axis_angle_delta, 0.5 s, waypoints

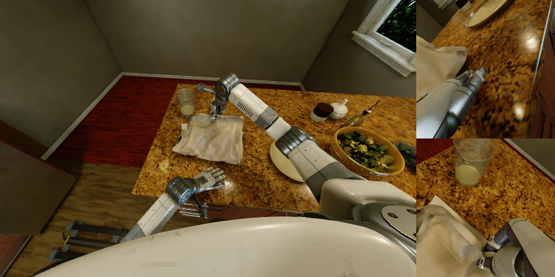R 623 -115 1083, -32 19 -93, 94 -8 -34, 0, tips 14 42 126, 19 54 127, 3 49 126, -13 47 122, -28 49 109. L 326 -45 924, 2 -4 -100, -52 86 -5, 30, tips 56 -104 74, 27 -144 97, 4 -154 102, -18 -145 97, -40 -123 85. Base. Head -9 53. Camera 123 -12 1598, 59 -9 -80, -16 -99 0

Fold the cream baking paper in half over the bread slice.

right position: 0.0 0.0 0.0; thumb: 0.3 2.1 -0.8; index: 0.0 -1.7 -0.6; middle: 0.1 -0.6 -0.3; little: 0.0 0.0 0.0
left position: 0.3 -0.3 -0.8; rotation: -0.42 -0.83 -0.37 0.3; gripper: 2.9; thumb: 0.0 0.0 0.0; middle: 0.1 0.0 0.0; ring: 0.0 0.0 0.0; little: 0.0 0.0 0.0
base: 0.0 0.0 0.0
head: -0.1 0.0
